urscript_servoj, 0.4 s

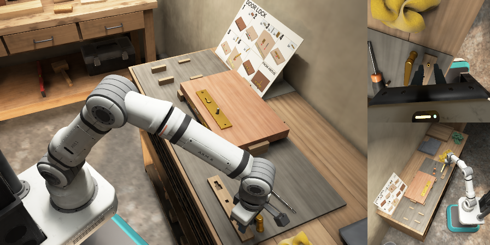R joints 66 31 85 0 63 25, 302 -538 67, 0 -1 -100, -100 2 0, 25. Torso joints 368. Camera -129 -703 886, 52 49 -70, 68 -73 0
servoj([1.1483, 0.5423, 1.4893, 0.0001, 1.0987, 0.4405])
rq_move(197)
set_torso([0.368])

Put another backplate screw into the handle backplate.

servoj([1.1452, 0.5648, 1.5035, -0.0032, 1.0706, 0.4451])
